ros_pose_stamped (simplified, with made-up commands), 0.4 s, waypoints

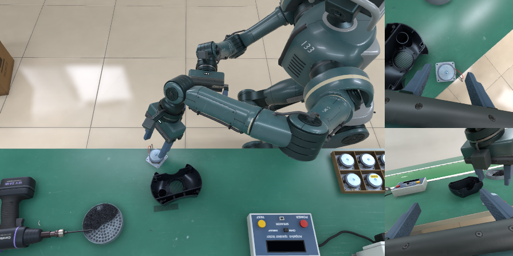R 438 221 117, 8 99 -12, 100 -8 6, 110. L 581 334 92, 36 26 -90, 61 -79 2, 64. Camera 487 722 837, -2 -51 -86, -100 1 1
right_pose: {position: {x: 0.4379, y: 0.2215, z: 0.1172}, orientation: {x: -0.538, y: -0.523, z: -0.499, w: 0.434}}
right_gripper: {position: 0.1100}
left_pose: {position: {x: 0.5808, y: 0.3341, z: 0.0915}, orientation: {x: -0.921, y: -0.318, z: -0.217, w: 0.067}}
left_gripper: {position: 0.0638}

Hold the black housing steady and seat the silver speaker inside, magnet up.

right_pose: {position: {x: 0.4379, y: 0.2213, z: 0.1173}, orientation: {x: -0.538, y: -0.523, z: -0.499, w: 0.434}}
left_pose: {position: {x: 0.5832, y: 0.3368, z: 0.0505}, orientation: {x: -0.921, y: -0.317, z: -0.218, w: 0.069}}
